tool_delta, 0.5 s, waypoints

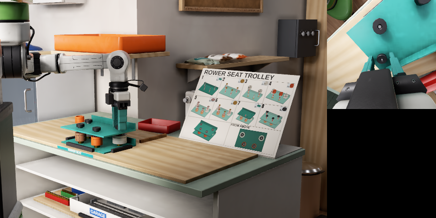R -155 359 1709, 0 100 0, -42 0 91, 45. Base. Camera 449, 0 17 98, 100 0 0

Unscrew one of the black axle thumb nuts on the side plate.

R500500502500500500495 B500500500
